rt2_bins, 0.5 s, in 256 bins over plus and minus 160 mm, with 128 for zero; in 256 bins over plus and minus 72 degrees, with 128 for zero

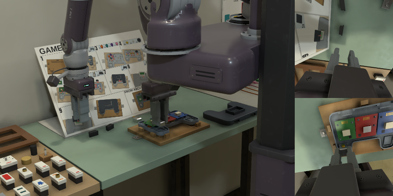R 261 -27 60, 0 -1 -100, -22 -98 1, 19. L 441 123 81, 0 0 -100, -97 24 0, 26. Base. Camera -493 961 546, 60 -74 -32, -78 -62 -4

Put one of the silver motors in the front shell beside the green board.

0 127 128 123 128 128 128 220 128 128 128 128 128 128 184 128 128 128
